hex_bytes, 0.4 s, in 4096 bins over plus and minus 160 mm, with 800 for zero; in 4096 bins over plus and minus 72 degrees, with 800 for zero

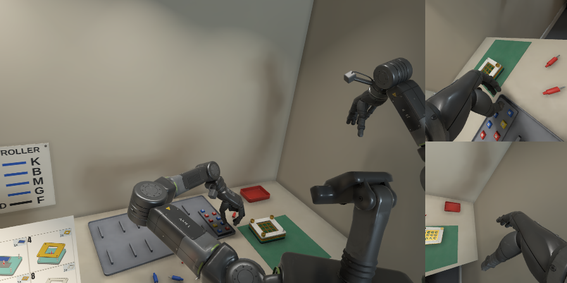R 498 305 945, 0 100 0, 14 0 99, 96, tips 15 -12 123, 21 106 124, 4 106 125, -13 107 122, -28 104 102. L 141 727 955, 0 100 0, -100 0 -4, 22, tips 15 -28 124, 24 -66 125, 6 -65 125, -10 -40 66, -21 -39 60. Base. Camera 1599, 4 39 92, 99 -10 0

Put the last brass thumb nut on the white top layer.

800800800800800800000800800800800800800800800800800800800800800800940B887FD7EE7FB5A5C4A800800800800800800800800800800800800800800800800800800
